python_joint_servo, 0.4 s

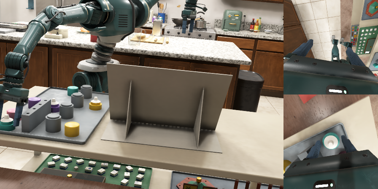R joints 70 90 -127 35 -44 47 16, 156 -848 35, 3 -26 -97, -99 -15 1, 67. L joints -22 127 34 117 123 -80 42, 372 282 310, 0 0 -100, 0 -100 0, 110. Torso joints 449. Base. Camera 1040 -1583 494, -43 85 -29, 88 47 8
right.servo_j([1.226, 1.567, -2.209, 0.616, -0.776, 0.819, 0.282])
right.gripper.move(0.067)
left.servo_j([-0.390, 2.218, 0.588, 2.043, 2.150, -1.397, 0.736])
left.gripper.move(0.110)
torso.move(0.449)
base.move(0.000, 0.000, 0.000)

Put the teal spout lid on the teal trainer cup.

right.servo_j([1.144, 1.518, -2.259, 0.568, -0.609, 0.791, 0.223])
